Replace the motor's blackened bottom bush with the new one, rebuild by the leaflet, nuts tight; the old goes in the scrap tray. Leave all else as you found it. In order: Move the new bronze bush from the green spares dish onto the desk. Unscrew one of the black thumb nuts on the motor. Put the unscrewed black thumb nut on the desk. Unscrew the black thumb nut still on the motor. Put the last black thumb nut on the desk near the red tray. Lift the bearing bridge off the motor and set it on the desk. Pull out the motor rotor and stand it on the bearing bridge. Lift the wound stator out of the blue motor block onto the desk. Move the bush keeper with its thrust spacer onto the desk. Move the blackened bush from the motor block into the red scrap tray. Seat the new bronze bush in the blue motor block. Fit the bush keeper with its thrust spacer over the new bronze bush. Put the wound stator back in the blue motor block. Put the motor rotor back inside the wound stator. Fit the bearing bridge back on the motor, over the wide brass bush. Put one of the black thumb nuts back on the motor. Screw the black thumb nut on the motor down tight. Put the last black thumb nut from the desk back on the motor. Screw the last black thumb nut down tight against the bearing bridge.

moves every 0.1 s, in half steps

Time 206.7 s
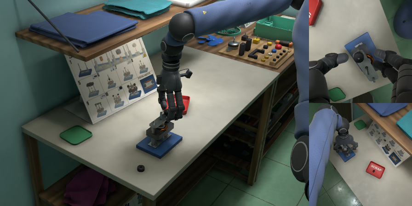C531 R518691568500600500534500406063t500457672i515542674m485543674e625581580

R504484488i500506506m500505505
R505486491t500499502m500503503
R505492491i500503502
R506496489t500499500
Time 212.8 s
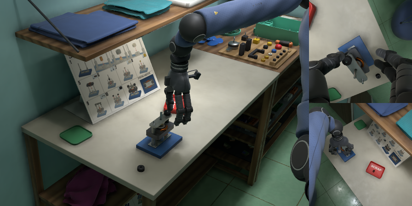C531 R525689561500600500535501406075t500449676i515547678m485546678e632580578

R513498470t500505500
R502498468
R491498470t500506500
R480498474t500505500
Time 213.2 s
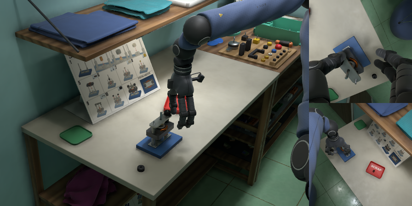C531 R527689556500600501533501406071t500453676i515547678m485546678e632579578

R472498478
R468498485
R472498493t500496501
R475498503t500494501
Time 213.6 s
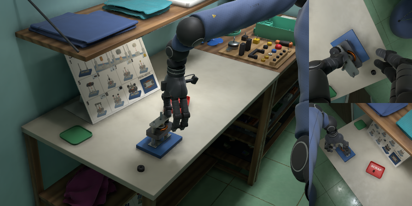C531 R520689553500600501534500406066t500458676i515547678m485546678e626578577

R477498510t500493501
R482496519t500491501
R490496525t500490500
R502498530t500489500
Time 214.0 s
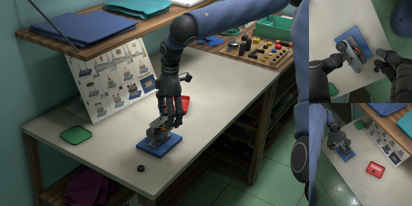C531 R516689556500600500535500406068t500456677i515547678m485546678e623578578

R512498527t500490500
R521498522
R526498515
R527498508t500501500e523502500
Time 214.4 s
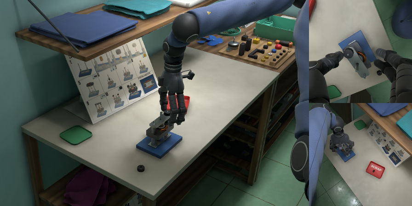C531 R520689562500600500535500406078t500446677i515547678m485546678e627579578

R526498502t500502500
R526496495t500504500
R527496488t500505500
R522496479t500506500
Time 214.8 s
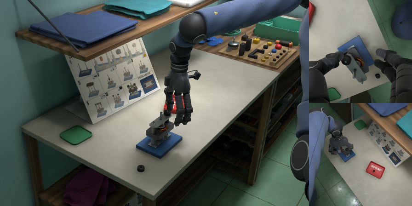C531 R525689561500600500535500406078t500447677i515547678m485546678e632579578

R514498473t500506500
R502498471t500507500
R491498470t500508500
R481498472t500508500
